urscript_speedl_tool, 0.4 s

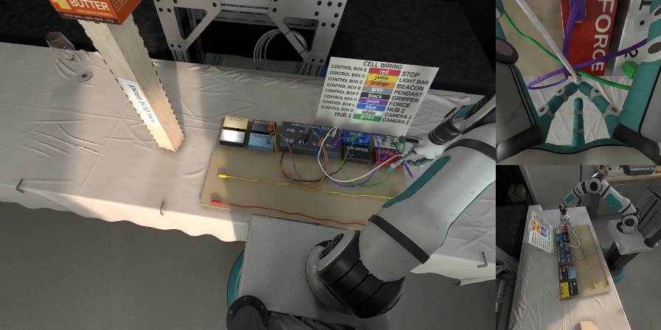R 654 802 452, -3 100 1, 89 3 45, 98, tips 0 -118 127, 112 -37 129, 5 6 143, -26 36 150, -8 -2 143. Base. Camera 870, 0 88 47, 100 0 0

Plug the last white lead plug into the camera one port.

speedl(in_tool([-0.003, 0.006, 0.028, 0.00, 0.00, 0.00]), a=5)
rq_move(126)
set_thumb([0.000, 0.000, 0.000])
set_index([0.000, 0.000, 0.000])
set_middle([0.000, -0.003, -0.001])
set_ring([0.004, -0.009, -0.005])
set_little([0.000, 0.000, 0.000])
set_base([0.000, 0.000, 0.000])
